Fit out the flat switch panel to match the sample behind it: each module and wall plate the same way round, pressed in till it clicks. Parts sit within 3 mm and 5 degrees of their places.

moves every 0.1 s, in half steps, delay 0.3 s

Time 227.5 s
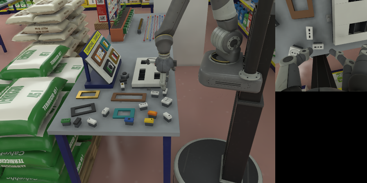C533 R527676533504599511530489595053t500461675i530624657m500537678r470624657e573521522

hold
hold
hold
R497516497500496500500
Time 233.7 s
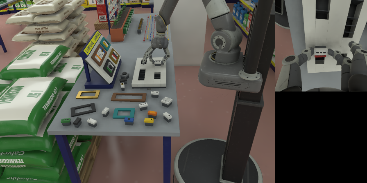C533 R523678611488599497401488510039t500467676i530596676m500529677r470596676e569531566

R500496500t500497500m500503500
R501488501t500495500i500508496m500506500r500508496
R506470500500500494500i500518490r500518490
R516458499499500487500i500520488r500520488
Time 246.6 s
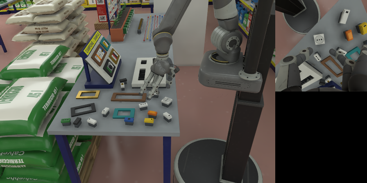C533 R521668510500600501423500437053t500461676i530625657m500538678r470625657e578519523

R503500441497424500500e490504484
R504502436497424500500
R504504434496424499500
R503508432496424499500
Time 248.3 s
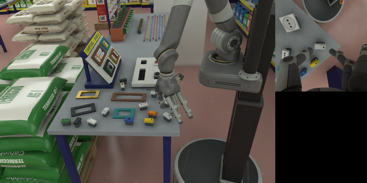C533 R524676475502600496554496416054t500461676i530625657m500538678r470625657e564525514

R501532501t500504500m500496500
R501524501t500505500m500495500
R500514500m500495500
R500506500t500505500m500495500
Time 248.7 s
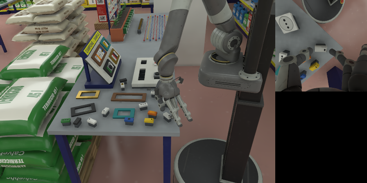C533 R524682475502600497553496416054t500461676i530625657m500538678r470625657e559527512

Rt500505500m500495500
R500500500t500505500m500495500
Rt500502500m500495499r500499501
Rt500508498i500496504m500486496r500494505
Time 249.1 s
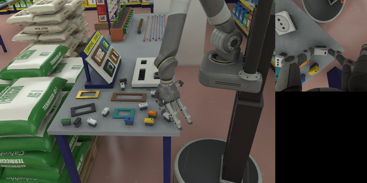C533 R524685475502600497554496416044t500465676i530625657m500533678r470625657e556529510

Rt500513496i500493506m500477493r500493506
R500494500t500515495i500493506m500476492r500493506
R500470500500504500500t500517495i500492506m500476492r500492506
R500440503499510501500i500492506r500492506
R500416523499526501500i500492506m500476492r500492506
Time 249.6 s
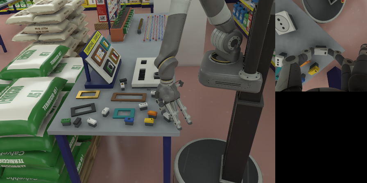C533 R524685475502600496554496416039t500467676i530622660m500530678r470620661e556529510

R500408545497544500500i500492505r500492505
R499430575497556500500i500492505r500492505
R496462603499560501500
R496486617499564501500i500493504r500493504
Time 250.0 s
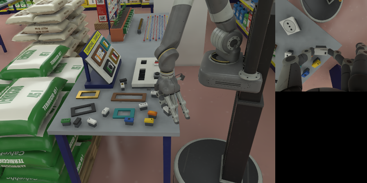C533 R524673477501600496545496411038t500468676i530612667m500530678r470612667e568523516

R498496619499566501500
R498498619500568503500
R496500617501570504500i500496502r500497501
R496500617503570503500
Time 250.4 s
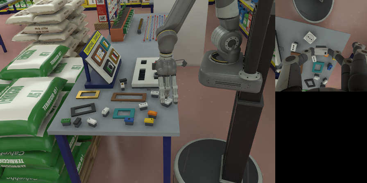C533 R523663498496600493500493400038t500468676i530604672m500530678r470604672e585518524

R496500617503570503500
R496500617503570503500i500498501r500497501
R496500617503570503500
R495500619504568504500
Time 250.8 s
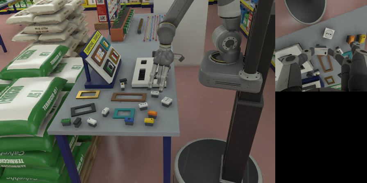C533 R522663525491600496449492414038t500468676i530599675m500530678r470598675e590517528

R495502619506566503500
R495504619504564501500
R493508617506560503500
R495524608507554501500
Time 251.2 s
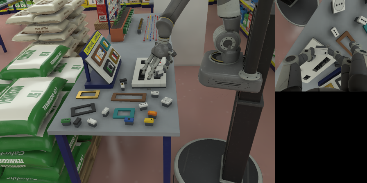C533 R521663551488599502412490453038t500468676i530597676m500530678r470596676e589517531

R495542591506544500500e427522526
R496552555503528500500
R497550520503510500500
R499530501
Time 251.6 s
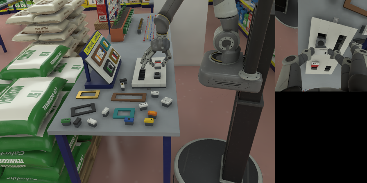C533 R520665577489599510401490497038t500468676i530597676m500530678r470596676e579519537

R500510497
R501502499501500501500
R500500500
hold
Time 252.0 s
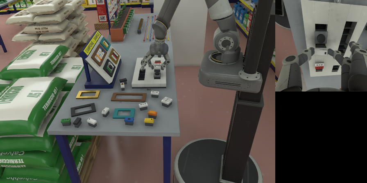C533 R520675584491599512401490510038t500468676i530597676m500530678r470596676e568523541

hold
hold
R500506494499500499500
R501512490
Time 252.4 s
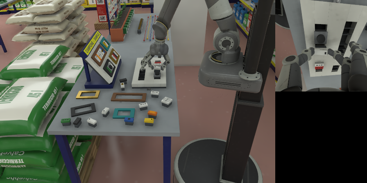C533 R520675584491599512401489510038t500468676i530597676m500530678r470596676e568523541

R501510490
R503506494497500500500
R501506501490500496500
R497506508484500493500
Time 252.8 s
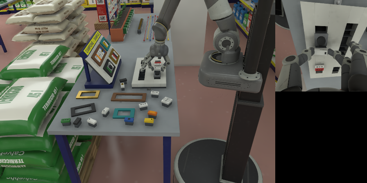C533 R520677582491599512401490510038t500468676i530597676m500530678r470596676e567524542

R496504507487500496500
hold
hold
hold
